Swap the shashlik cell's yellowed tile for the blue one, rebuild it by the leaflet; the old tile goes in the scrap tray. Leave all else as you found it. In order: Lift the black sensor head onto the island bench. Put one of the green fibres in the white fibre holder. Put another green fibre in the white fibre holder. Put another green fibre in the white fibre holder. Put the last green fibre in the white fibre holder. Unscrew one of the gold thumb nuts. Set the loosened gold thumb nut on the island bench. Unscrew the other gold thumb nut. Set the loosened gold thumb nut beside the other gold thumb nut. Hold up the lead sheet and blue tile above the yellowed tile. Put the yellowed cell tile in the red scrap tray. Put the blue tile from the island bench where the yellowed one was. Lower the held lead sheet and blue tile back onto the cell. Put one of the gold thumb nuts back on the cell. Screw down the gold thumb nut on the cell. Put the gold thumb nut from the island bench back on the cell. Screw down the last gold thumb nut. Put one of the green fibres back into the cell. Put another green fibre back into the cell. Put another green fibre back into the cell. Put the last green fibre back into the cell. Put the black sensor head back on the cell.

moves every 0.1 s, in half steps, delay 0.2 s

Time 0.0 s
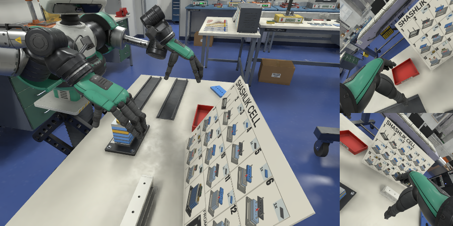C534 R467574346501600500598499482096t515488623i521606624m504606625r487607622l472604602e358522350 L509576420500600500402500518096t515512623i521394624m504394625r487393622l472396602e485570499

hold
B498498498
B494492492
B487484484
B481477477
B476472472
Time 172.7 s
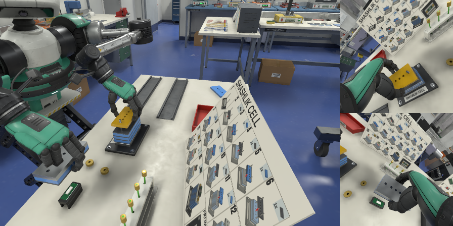C534 R437589332501600500597499476050t515512624i524578625m506578625r490542556l478542551e332554315 L459598396501600505403500524051t515487624i524421625m506421625r490460558l479460553e468546479

L512460504
L528466511
L556478519r500498499
L582492527
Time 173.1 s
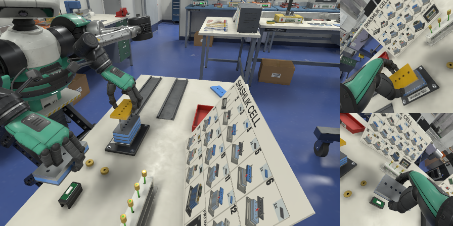C534 R437589332501600500597499476050t515512624i524578625m506578625r490542556l478542551e332555315 L461590396501600505403500524051t515487624i524421625m506421625r490459557l478459551e468544481

L595500533e500502554
L596504535499500498500e499502555
L595506533
L595512533
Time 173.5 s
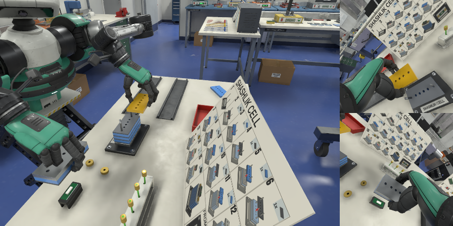C534 R437589332501600500597499476050t515512624i524578625m506578625r490542556l478542551e332554315 L478589402500600506403499524051t515487624i524421625m506421625r490457556l478458551e468544492

L594520531
L594526531
L593528532
L592528531499502498500e499514517
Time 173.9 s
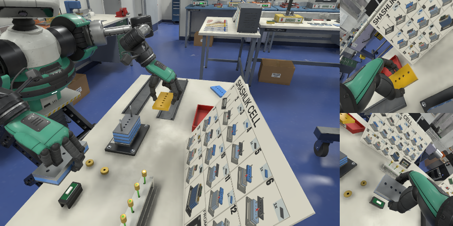C534 R437589332501600500597499476050t515512624i524578625m506578625r490542556l478542551e332554315 L498592408501600506403499524051t515487624i524421625m506421625r490457556l478458551e468548499

Rt501523496i498488498m500489498r500501499 L592530531e498510513
L592530531
L586528529
L580528526
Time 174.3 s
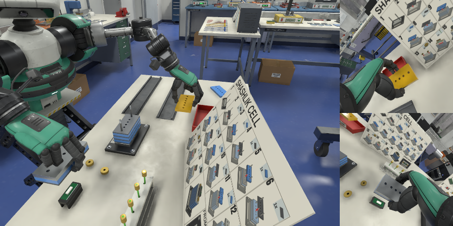C534 R437589332501600500597499476050t515512624i524578625m506578625r490542556l478542551e332555315 L517599415501600506403499525051t515487624i524421625m506421625r490457556l478458551e467551501

L570522523
L557518517
L535516511
L518516506
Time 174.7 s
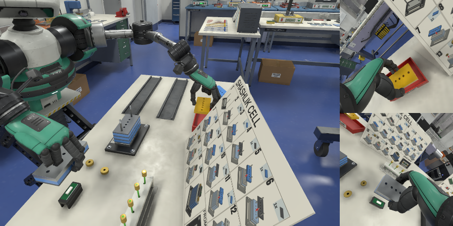C534 R437589332501600500597499476050t515512624i523578625m506578626r490543556l478542551e332555315 L534605420500600506403499525051t515487624i524421625m506421625r490457556l478458551e468554499

L507512503t500485499i499508500m500508499
L503510501
hold
L497500499
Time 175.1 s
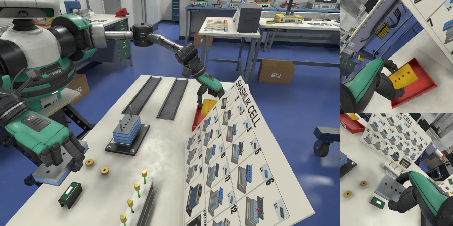C534 R437589332501600500597499476050t515512624i523578625m506578626r490543556l478542551e332555315 L537608421501600506403499525051t515487624i524421625m506421625r490457556l478458551e468556499

hold
hold
hold
hold
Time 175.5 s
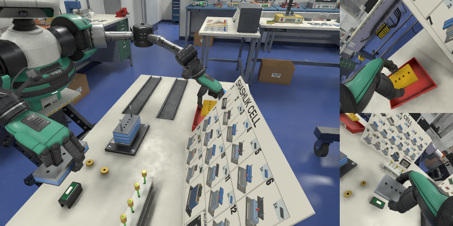C534 R437589332501600500597499476050t515512624i523578625m506578626r490543556l478542551e332555315 L537608421501600506403499525051t515487625i524421626m506421626r490457556l478458551e468556499

hold
L500514500
L500532500e501506497
L500544500498500501500
R500496500 L500544500
L500540500498500501500
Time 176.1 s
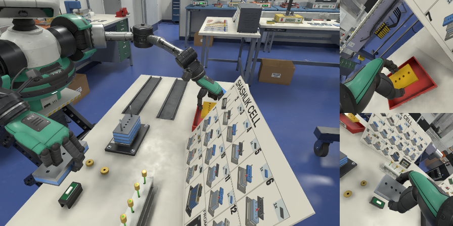C534 R437589332501600500597499476050t515512624i523578625m506578626r490543556l478542551e332555315 L538614421501600505403499525051t515487625i524421626m506421626r490457556l478458551e468557498

L500532500
L500522500
L498516501
hold
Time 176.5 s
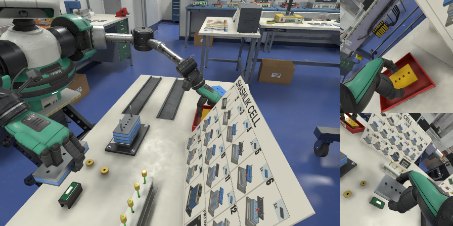C534 R437589332501600500597499476050t515512624i523578625m506578626r490543556l478542551e332555315 L538621421500600505403499525051t515487625i524421626m506421626r490457556l478458551e468561497

hold
hold
Lt500492499i500504499m500504499
Lt501500500i500501500m500501500
Lt500501500i500499500m500499500
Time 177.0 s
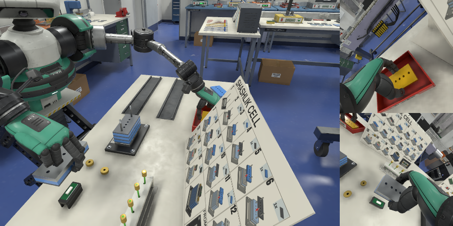C534 R437589332501600500597499476050t515512624i523578625m506578626r490543556l478542551e332555315 L538622421500600505403499525051t515488625i524421626m506421626r490457556l478458551e468561497

Lt500501500i500498500m500498500
Lt500501500i500497500m500497500
Lt500502500i500497500m500497500
Lt500504500i500495500m500495500r500501504l500501503
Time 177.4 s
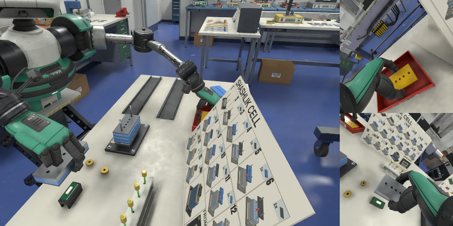C534 R437589332501600500597499476050t515512624i523578625m506578626r490543556l478542551e332555315 L538622421500600505403499525055t515490625i524419626m506419626r490457556l478458551e468561497

Lt500502500
Lr500502507l501502506
Ll500501503
L500488500r500499503
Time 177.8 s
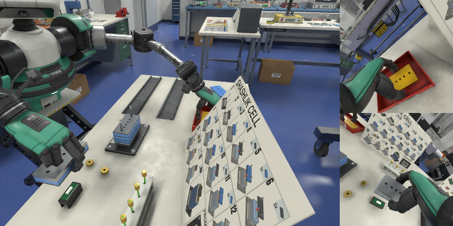C534 R437589332501600500597499476050t515512624i523578625m506578626r490543556l478542551e332555315 L538622421500600505403499525063t515493625i524415626m506415626r490458559l478459553e468561497

L500464500r500500502l500500502
L503440512500498500500r500500502
L510424531500494500500r500501503e498466520
L521434557500488500500r500501501l501500502e496468528
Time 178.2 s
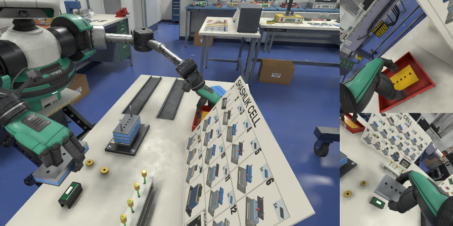C534 R437589332501600500597499476050t515512624i523578625m506578626r490543556l478542551e332555315 L538618421500600505403499525063t515492625i524414626m506414626r490459564l478461557e468559499

L531464584501482502500r500501501e490482541
L537492602501478502500e490496544
L540500607500476500500
L540498607500476500500
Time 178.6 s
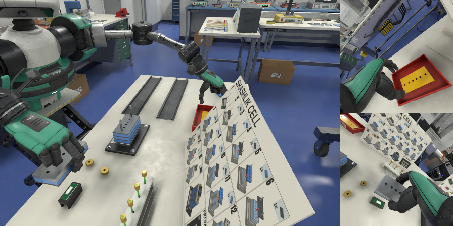C534 R437589332501600500597499476050t515512624i523578625m506578626r490543556l478542551e332555315 L543607434499600505401499515063t515492625i524414626m506414626r490460566l479461559e466555506

Rt500523496i500489499 L538498608502476499500
L538498608502476499500
L539500605502476499500e490496525
L537502602500476500500e493496519
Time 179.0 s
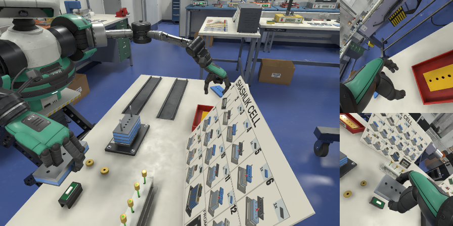C534 R437589332501600500597499476050t514512624i524578625m506578626r490543556l478542551e332555315 L551607456499600505400499498063t515492625i524414626m506414626r490460566l479461559e464555514

L534502594502478499500e494498513
L529506581502482499500
Rt503523496m499488497 L524514565502484499500
L517520546500488500500
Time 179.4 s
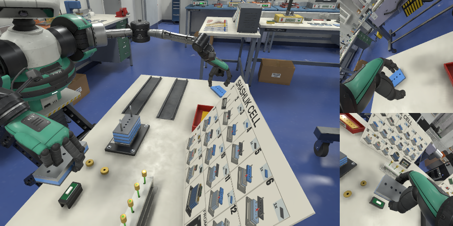C534 R437589332501600500597499476050t514513624i524578625m507578626r490543556l478542551e332555315 L559608477498600506402499482063t515492625i524414626m506414626r490460566l479461559e463555517

L509524525499492498500
L504520510
L500514504
L498508501
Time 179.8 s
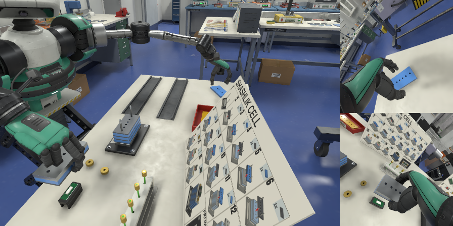C534 R437589332501600500597499476050t515512624i524578625m506578626r490543556l478542551e332555315 L562612485498600505403499475063t515492625i524414626m506414626r490460566l479461559e463557517

hold
hold
hold
hold
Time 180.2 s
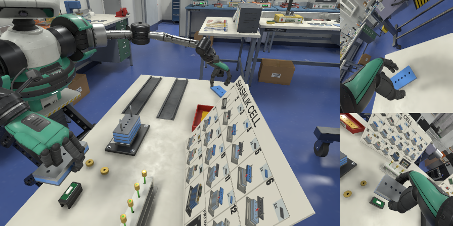C534 R437589332501600500597499476050t515512624i524578626m506578626r490543556l478542551e332555315 L562614485498600505403500474063t515492625i524414626m506414626r490460566l479461559e463558517

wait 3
L509514511
L516528518
L516530518
L513520513502498499500
L507508507
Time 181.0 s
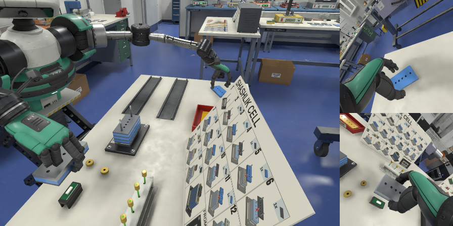C534 R437589332501600500597499476050t515512624i524578626m506578626r490543556l478542551e332555315 L564618488498600505403499475063t515492625i524414626m506414626r490460566l479461559e463560515

L501500502500500500500
hold
hold
L501512502t500503500i500497500m500497500
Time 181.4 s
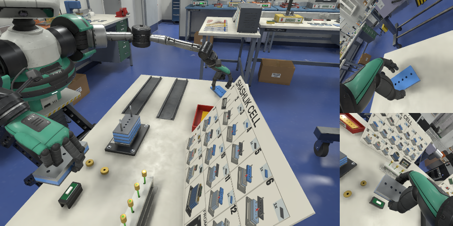C534 R437589332501600500597499476050t515512624i524578626m506578626r490543556l478542551e332555315 L565619489498600506403499474063t515492625i524414626m506414626r490460566l479461559e464560514

L501522502t500504500i500496500m500496500
L500524500
L498516501
hold
